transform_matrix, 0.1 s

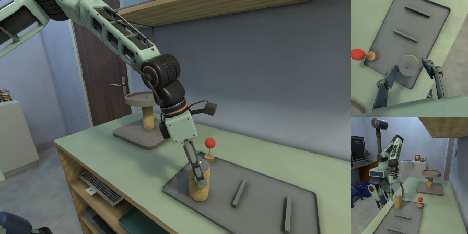R 430 -470 939, 22 -25 -94, -76 -65 0, 79. Base. Camera 96 -641 1232, 75 56 -35, 59 -80 -1
matrix: 0.613 -0.760 0.218 0.430 -0.717 -0.650 -0.250 -0.470 0.332 -0.003 -0.943 0.939; gripper: 0.079
base: 0.000 0.000 0.000

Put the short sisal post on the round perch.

matrix: 0.613 -0.759 0.221 0.435 -0.716 -0.651 -0.252 -0.475 0.335 -0.004 -0.942 0.919; gripper: 0.078
